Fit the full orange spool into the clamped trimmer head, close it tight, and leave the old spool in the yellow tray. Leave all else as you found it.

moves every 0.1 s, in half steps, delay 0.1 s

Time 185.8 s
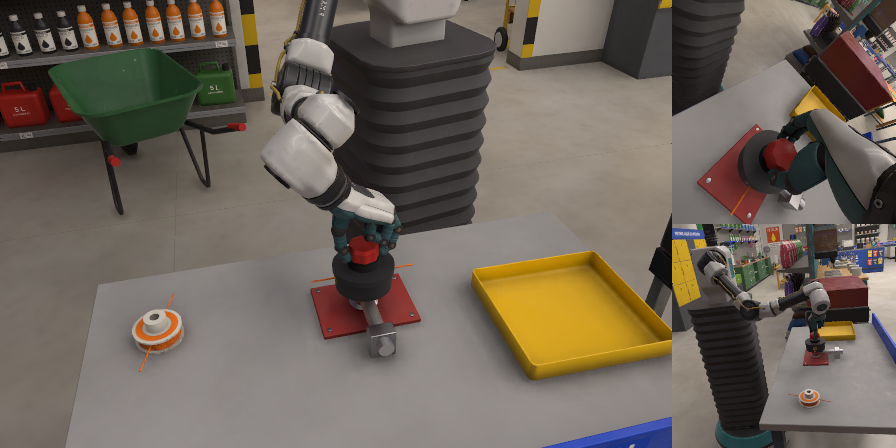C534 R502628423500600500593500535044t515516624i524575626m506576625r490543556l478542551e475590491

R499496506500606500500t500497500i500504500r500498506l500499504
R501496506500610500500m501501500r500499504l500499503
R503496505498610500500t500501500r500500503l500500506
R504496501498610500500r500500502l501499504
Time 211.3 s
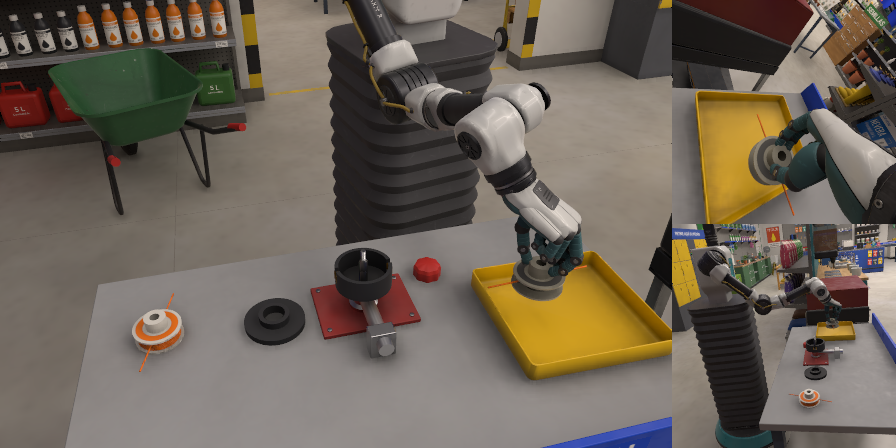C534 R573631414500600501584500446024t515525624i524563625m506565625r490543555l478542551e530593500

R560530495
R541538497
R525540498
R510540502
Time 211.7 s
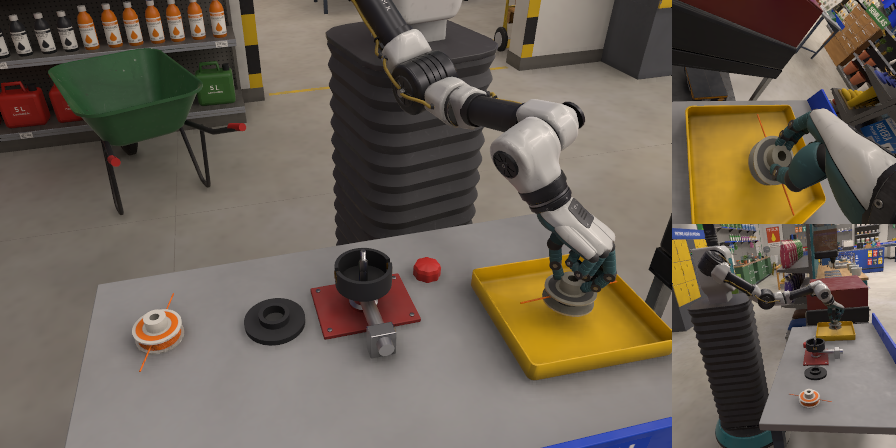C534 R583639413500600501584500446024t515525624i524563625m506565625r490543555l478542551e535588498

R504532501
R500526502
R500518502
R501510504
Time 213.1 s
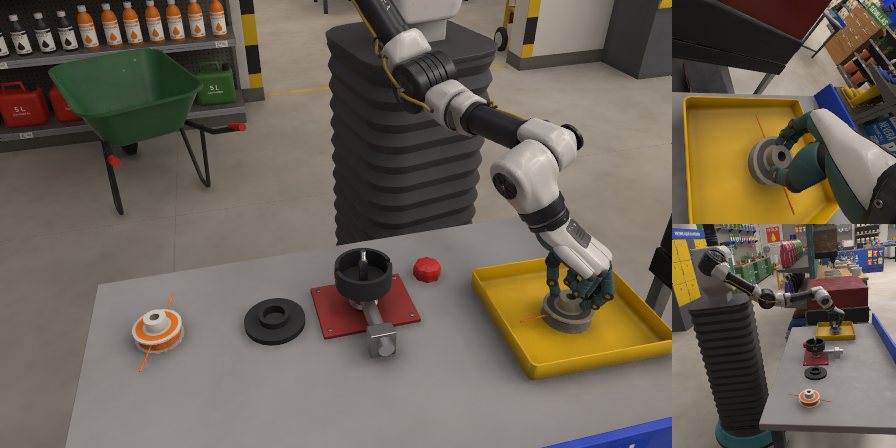C534 R583643413500600500583500445035t515519624i524569626m506570625r490543556l478542551e534589498

R491432502500514500500t500494500i500511500m500509500r500499504l500499504
R475428502500516500500t500499500i500504500r500497504l501499503
R445444502500518502500r500499505l500501504
R416464501500520502500r500499505l501499504
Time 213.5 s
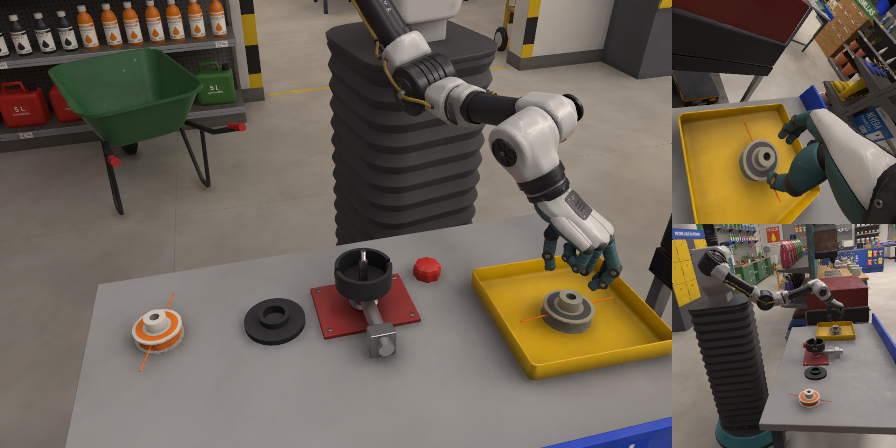C534 R578631413500600500577500436051t515514624i524580626m506579625r490540562l478540556e534592501

R396478501500520500500l501499504
R392480500500522500500r500500502
R392484500502522500500l500500501
R392484500502522500500
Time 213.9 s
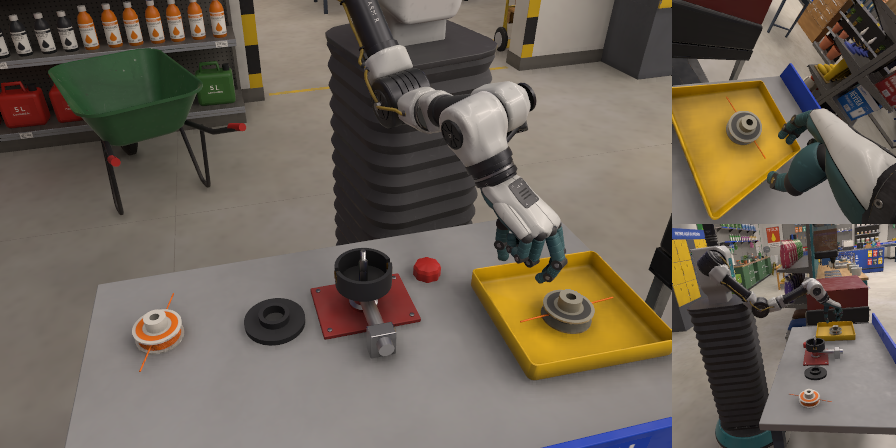C534 R555627412500600500566500425050t515514624i524580626m506579625r490540566l479539559e521599504

R392484500500522500500
R390482500500522502500
R390482502500522502500
R392482500500522500500
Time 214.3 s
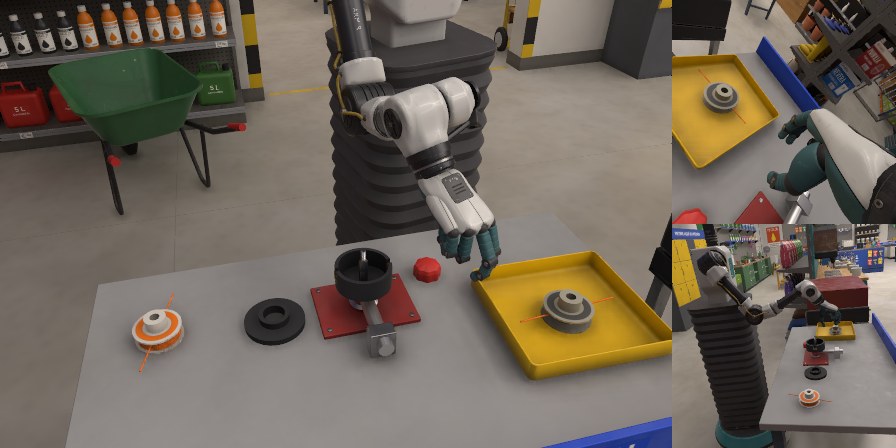C534 R532624412500600500553500415050t515514624i524580626m506579625r490540566l478539559e505604504

R392484500500522500500
R390484500500522500500
R392488500500522500500
R390492502502522500500
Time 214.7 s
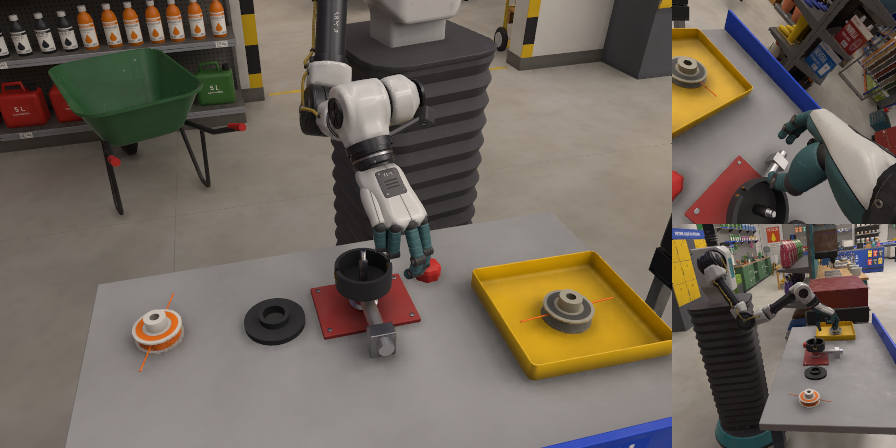C534 R510622411500600500539500408050t515514624i524580626m506579625r490540566l478539559e484604505

R390498502500522500500
R392504500500522500500
R394510501500522500500
R392514500500522502500
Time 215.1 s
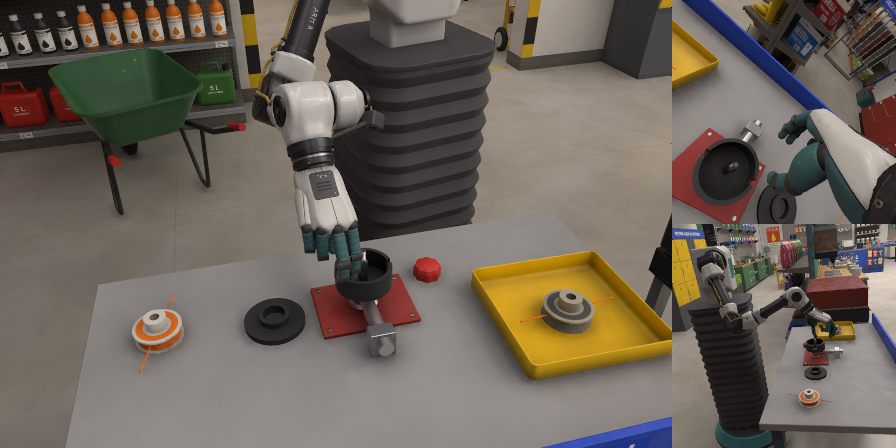C534 R487623411501600500524500403050t515514624i524580626m506579625r490540566l478539559e463598509

R390516500500522502500
R392516500500522500500
R392516500500522500500
R394516501500522500500
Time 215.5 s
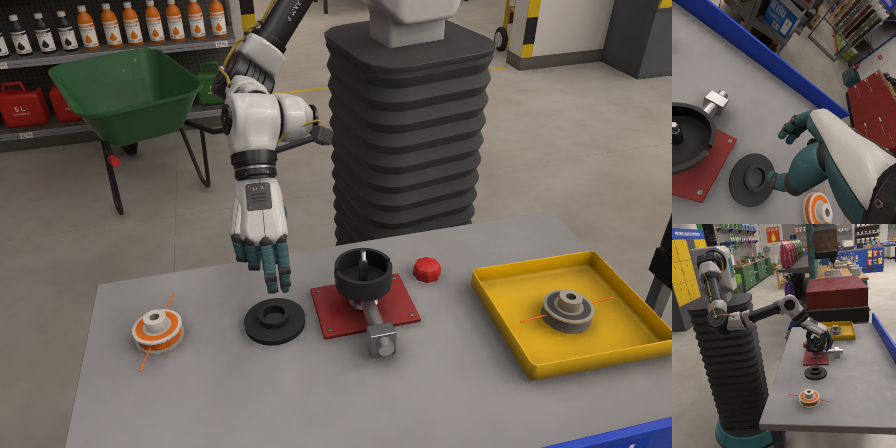C534 R464627411501600500508500400050t515514624i524580626m506579625r490540566l478539559e446589513

R394516501500522502500
R394516501500522502500
R392518500500522502500
R394516499500522500500
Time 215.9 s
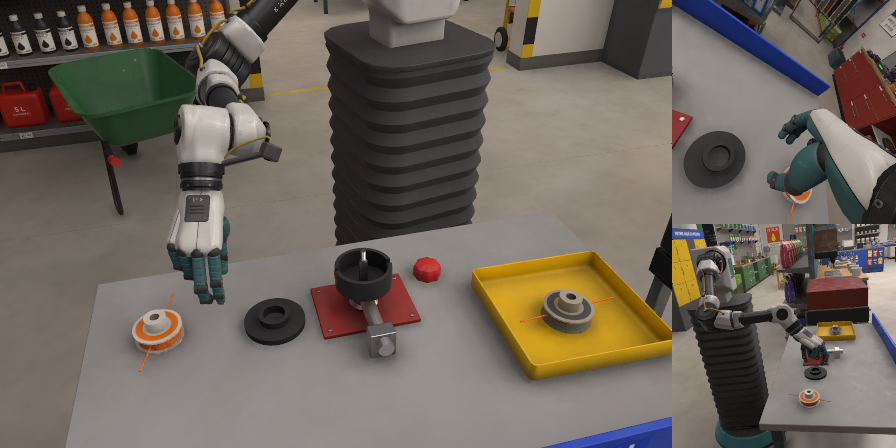C534 R441631410500600500493500400050t515514624i524580626m506579625r490540566l478539559e437580515

R404514501500520500500
R416510501500518502500
R435508500500514502500
R455506500500510502500
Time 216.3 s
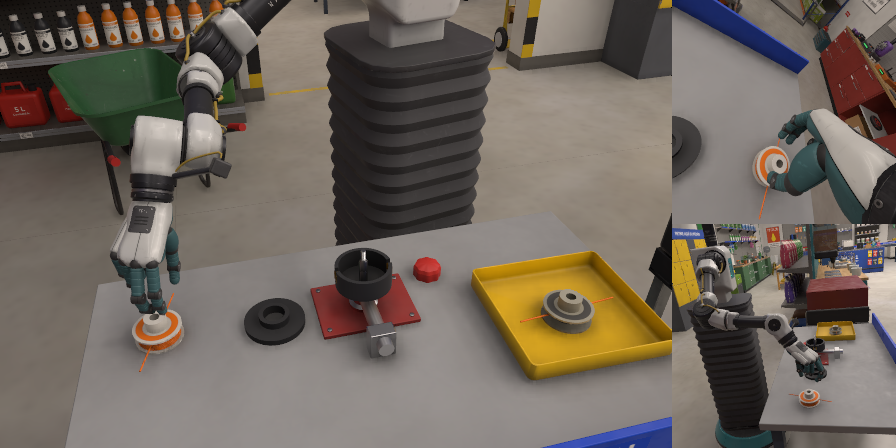C534 R423635410500600500480501402050t515514624i524580626m506579625r490540566l478539559e435577514

R477502502
hold
hold
hold
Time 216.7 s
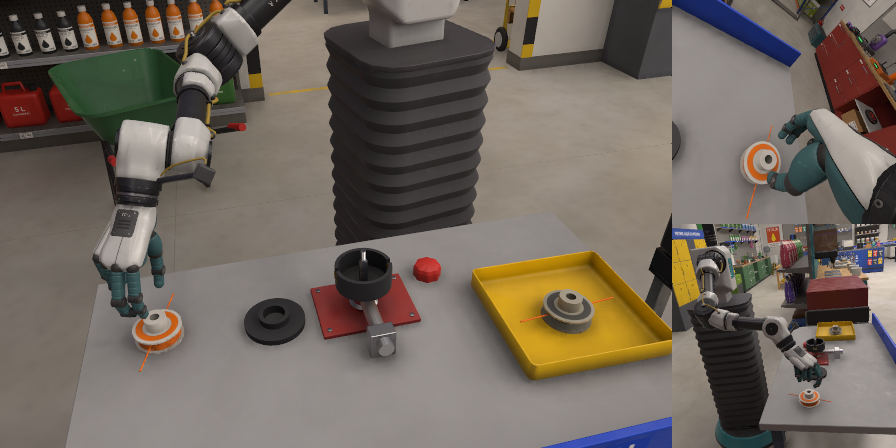C534 R420635410500600500478500402050t515514624i524580626m506579625r490540566l478539559e435577514

hold
hold
R504496501
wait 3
R502512502498504500500
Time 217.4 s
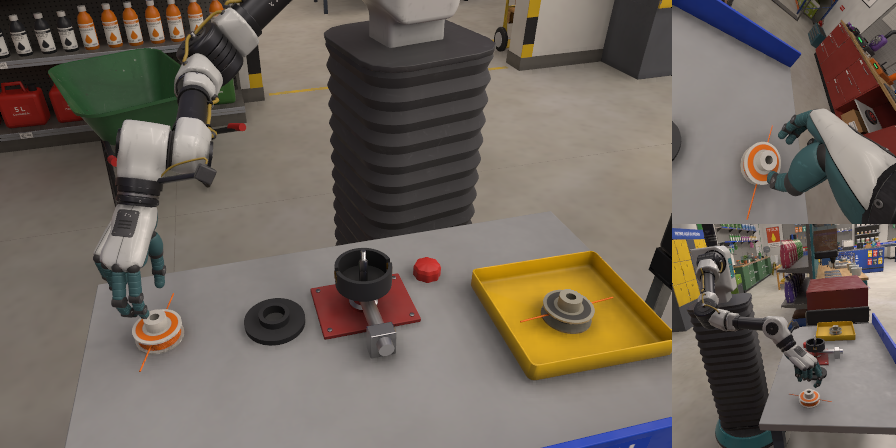C534 R420635410500600500478500402050t515514624i524580626m506579625r490540566l478539559e436578514

R499528504498508500500
R501536504498508500500
R500532502500506500500
R502528502
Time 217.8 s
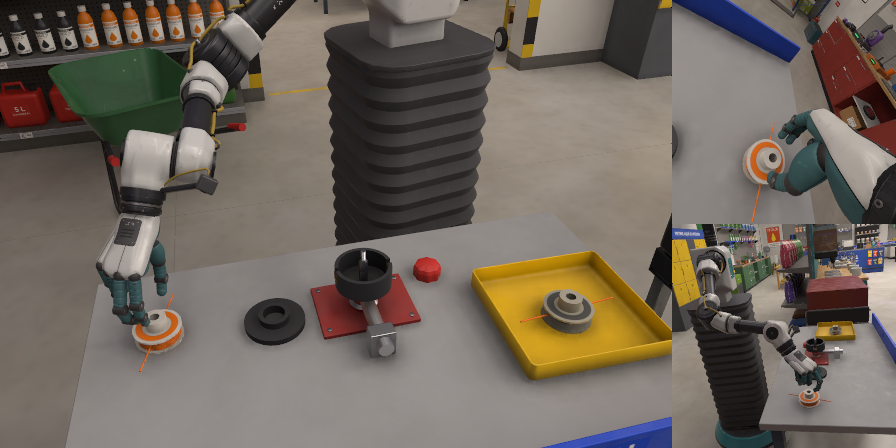C534 R420641410500600499474499404050t515514624i524580626m506579625r490540566l478539559e440582513

R504524501
R504516503
R502510502
hold
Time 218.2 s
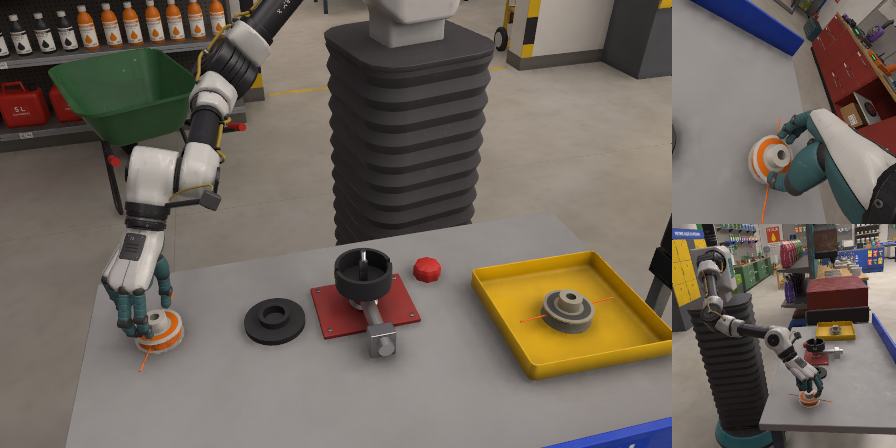C534 R420646410500600500473500404050t515514624i524580626m506579625r490540566l478539559e442585512

hold
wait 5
R502496502t500505500i500495500m500495500
hold
Rt500505500i500494500m500495500
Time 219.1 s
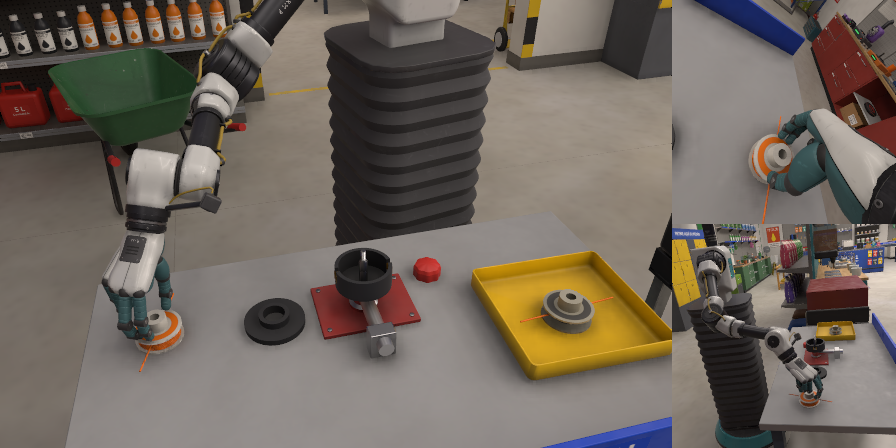C534 R420647410500600500473500404046t515516624i524577626m506577625r490540566l478539559e443585512

R502496502t500504500i500494500m500495500
Rt500504500i500494500m500495500
Rt500504500i500494500m500495500
Rt500504500i500493500m500495500
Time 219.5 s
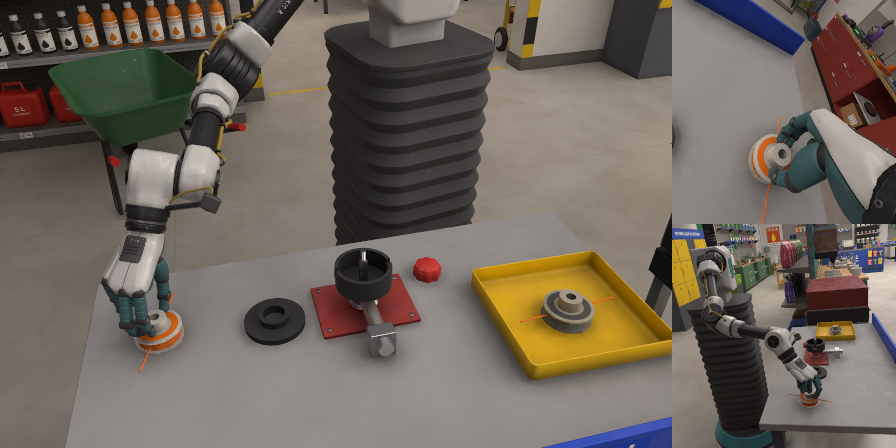C534 R420647410500600500473500404034t515521624i524570626m506570625r490540566l478539559e443585512

Rt500504500i500493500m500495500
Rt500504500i500493500m500495500
Rt500500499i500499499m500497500
Rt501511498i499494498m500496498r500500499l500500499
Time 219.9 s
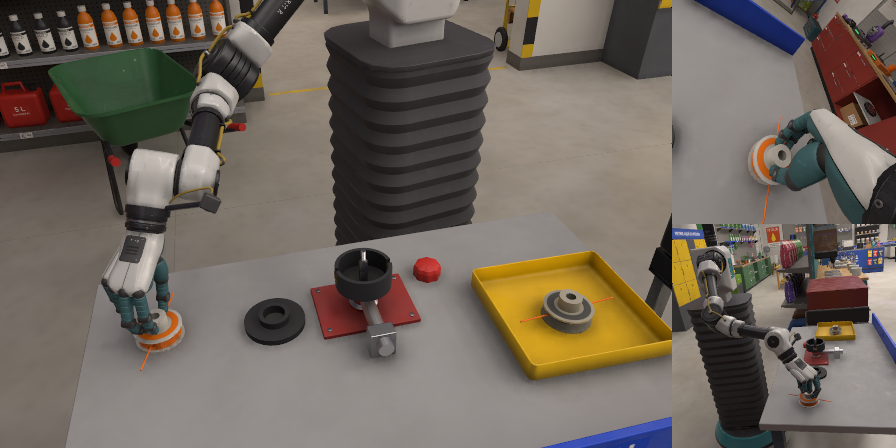C534 R420647410500600500473500404027t515523625i524564626m506566626r490540566l478539559e443585512

Rt502521494i498490496m499493496r500500497l501500497
Rt503528492i498487496m499489495
Ri498487496r500500497l501501497
R504484503i498486496r500500497l501501498
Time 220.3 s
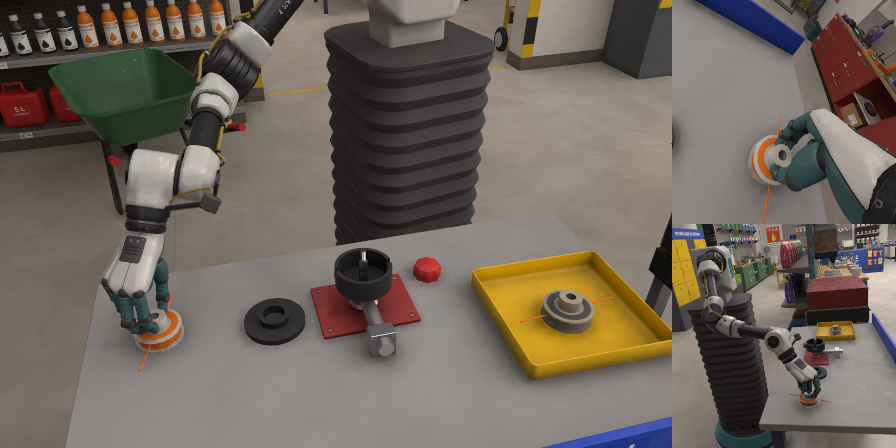C534 R420647410500600500473500404024t515525624i524564625m506565625r490540563l479539557e443585512

R507464503t502525492l501500498
R517450505498492500500r500500497l500500498
R533448508498480500500
R547456511500468500500m500488495r500501497l500500498
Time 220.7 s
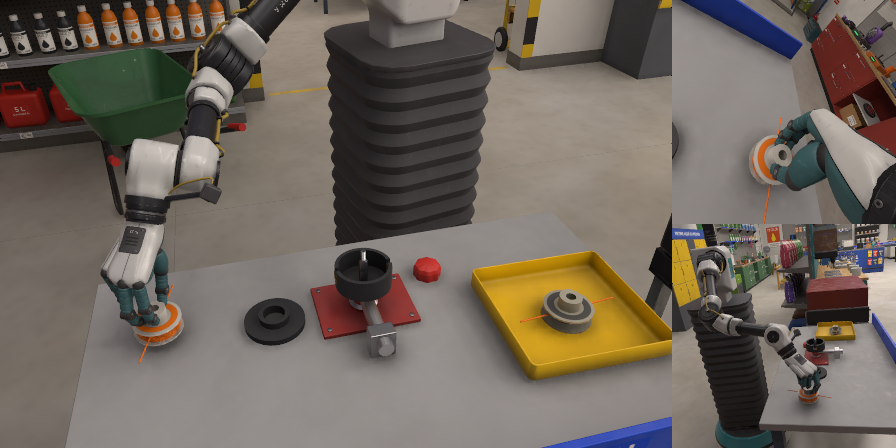C534 R422641410500600499476499403024t515525624i525563626m506565625r490540560l479540554e437580515

R557466511500464500500
R559472511500462500500r500501498l500501498
R559474511500462500500
R559474511500462500500
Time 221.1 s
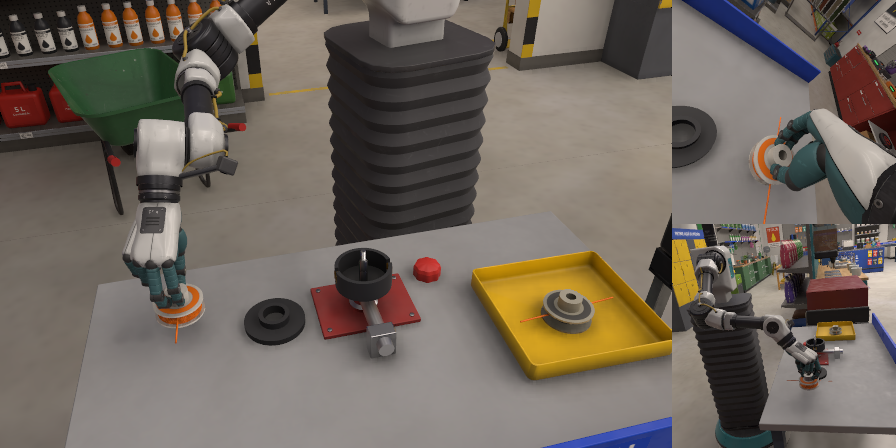C534 R433634412500600499502499400024t515525624i525563626m506565625r490541557l479540552e432574517

R561474511500462500500r499501499l500501499
R559474511500462500500
R557474511500464500500
R559474511500464500500r500502499
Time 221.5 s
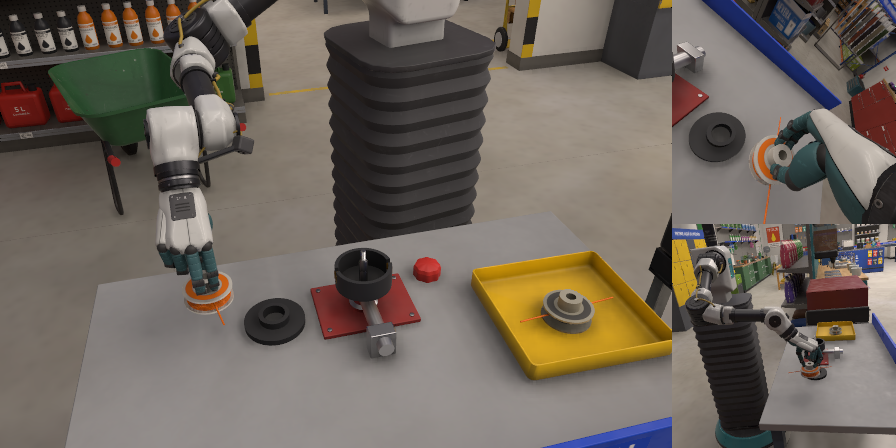C534 R445630414500600499529499404024t515525624i525563626m506565625r490542556l478541551e429570517

R561474511500462500500
R559476511502462500500
R559474511500462498500
R561474511500462498500
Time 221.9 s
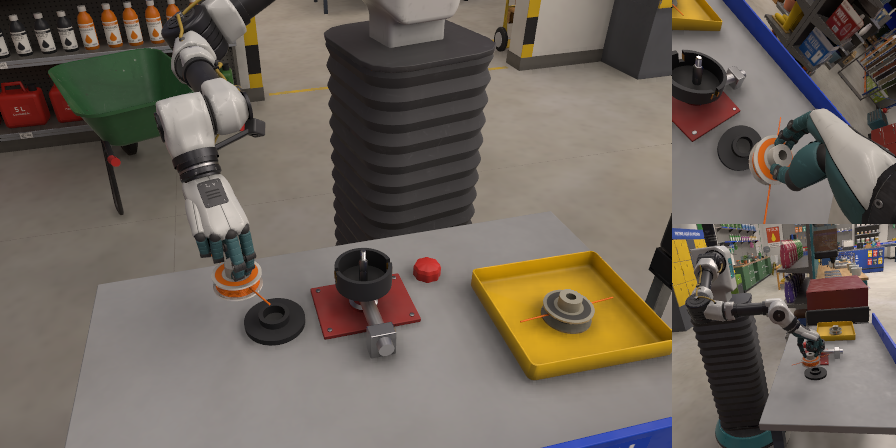C534 R457625416500600499553500415024t515525624i525563626m506565625r490543556l478542551e430570515

R559474511500462500500
R559474511500464500500
R559474511500464500500
R559474511500464500500
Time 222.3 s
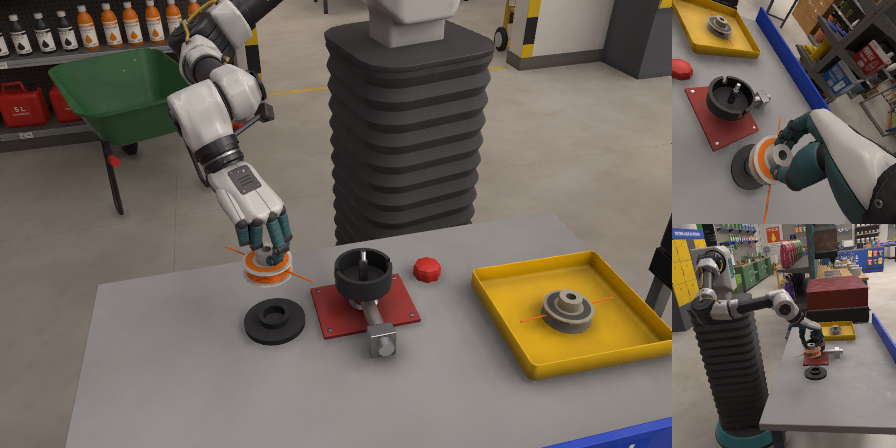C534 R469621418500600499574499432024t515525624i525563626m506565625r490543556l478542551e434574511

R561476511500462500500
R561476511500462500500
R559478511502462500500
R561480511502462500500
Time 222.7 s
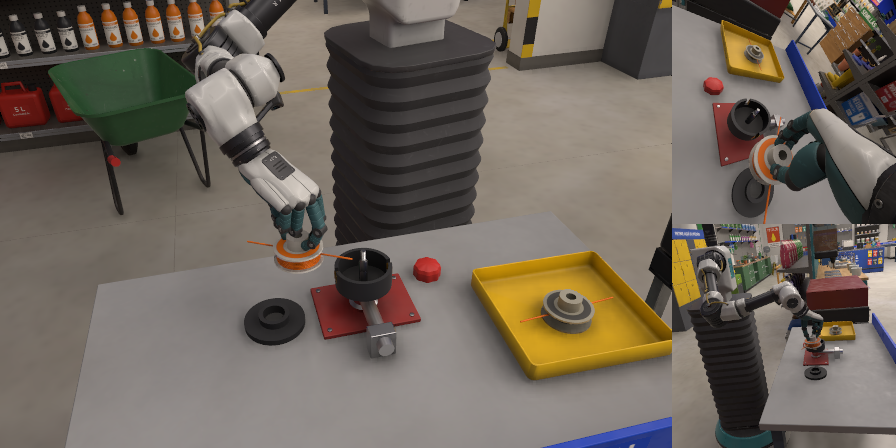C534 R481616420500600499589499454024t515525624i525563626m506565625r490543556l478542551e443580506

R561484511500462500500
R561488511500464500500
R563490512500464500500
R559492511500466500500
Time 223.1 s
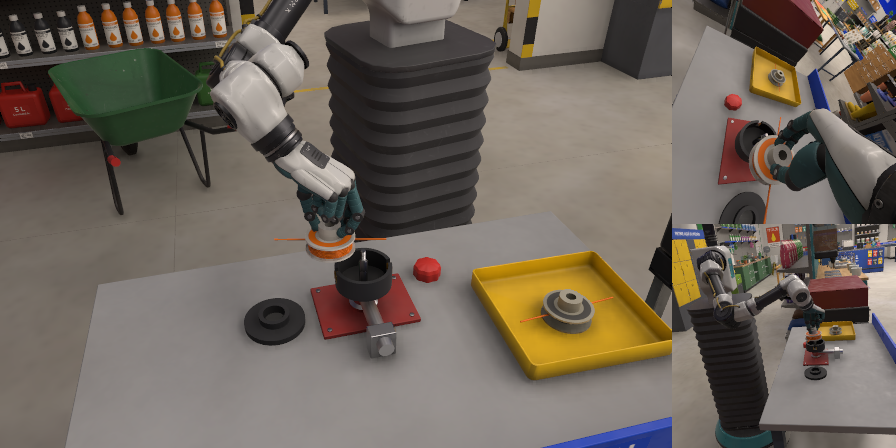C534 R493614422500600499598500480024t515525624i525563626m506565625r490543556l478542551e455586499

R551494510500470500500
R535496509500478500500
R517496505
hold
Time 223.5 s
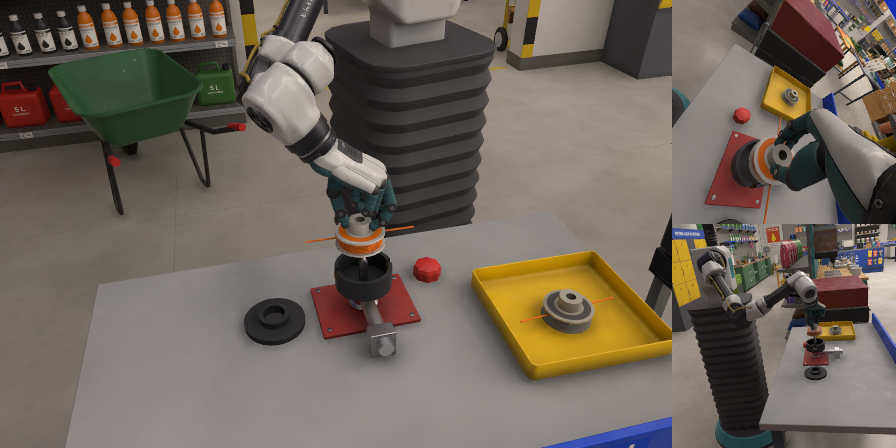C534 R502614424500600499600500499024t515525624i525563626m506565625r490543556l478542551e464589495

R499496504500500500500
hold
hold
R504498503504502501500
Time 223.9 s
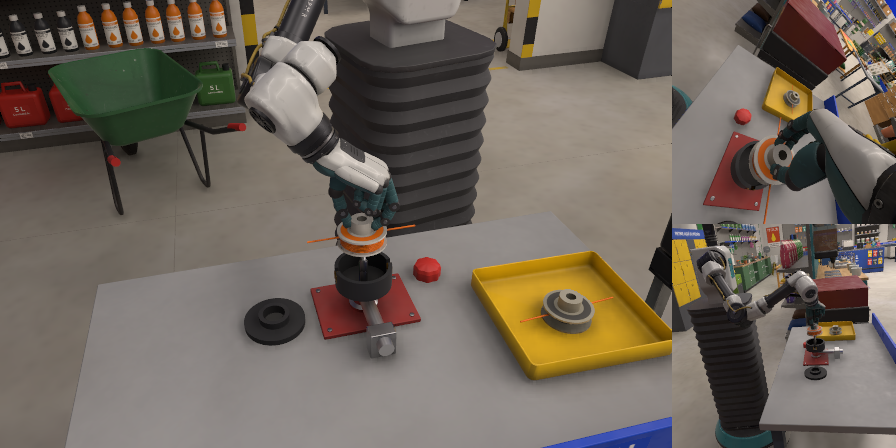C534 R502614424500600499600500499024t515525624i525563626m506565625r490543556l478542551e464588495

R504502503506502501500
R502508502
R500514502502500502500t504525492i497486495m500489496
R502520502
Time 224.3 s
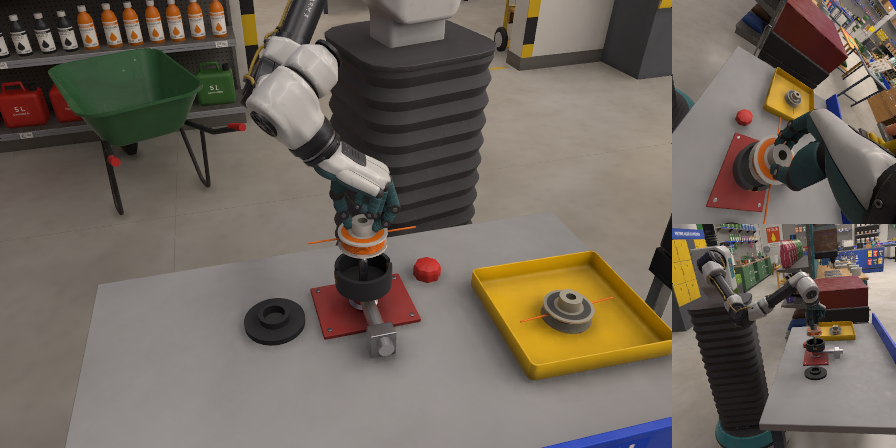C534 R502615424500600502600500498024t515525624i525563626m506565625r490543556l478542551e466589495

R502524502
R501528504
R501532504
R502532502
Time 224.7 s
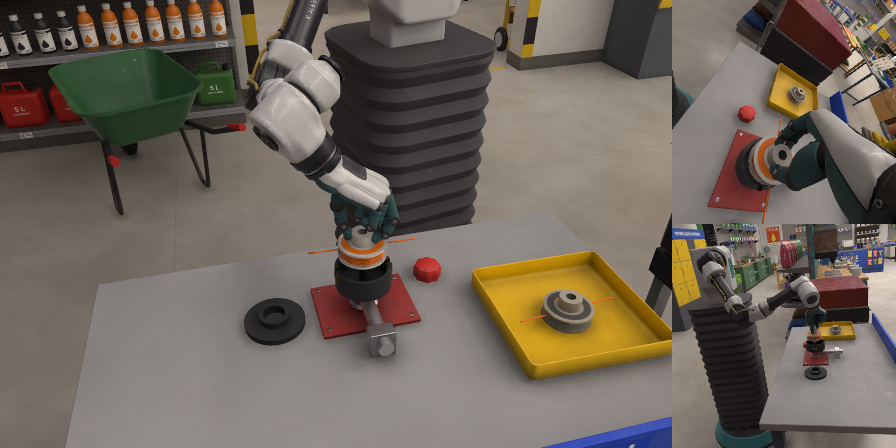C534 R502621424499600503600501498024t516525624i524563626m507565625r490543556l478542551e467591496

R502530502
R502526502
R499522504
R499518504
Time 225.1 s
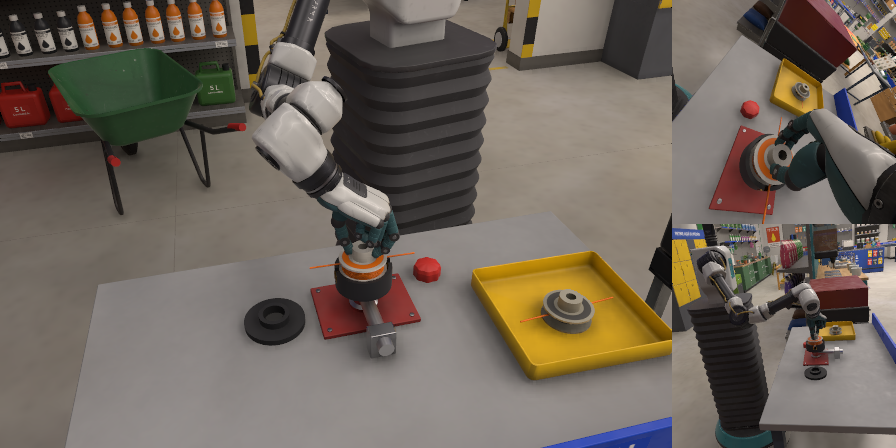C534 R502628424499600503600501498024t516525624i524563626m507565625r490543556l478542551e469593497

R502518502
R502516502
R501514504
hold
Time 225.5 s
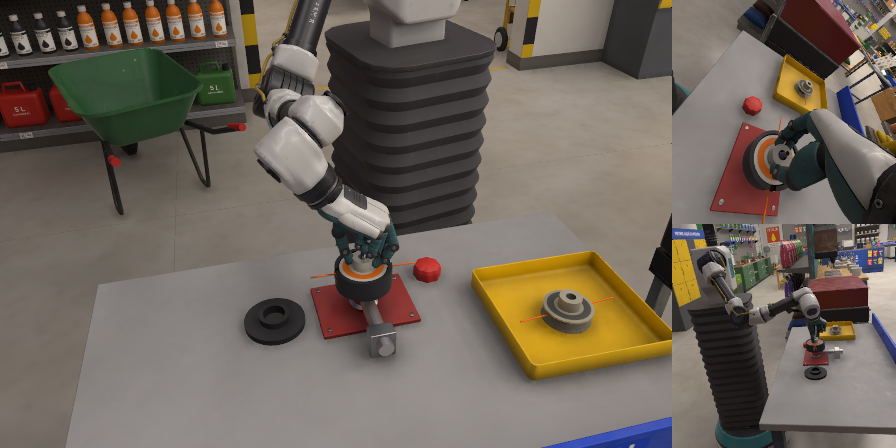C534 R502632424499600503600501498024t516525624i524563626m507565625r490543556l478542551e470594498

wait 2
R500496502t501513497i499493498m500494498
Rt500499500i500499500m500499500
R500494502t500498500i500502500m500502500
R501492504500502500500t500496500i500504500m500504500
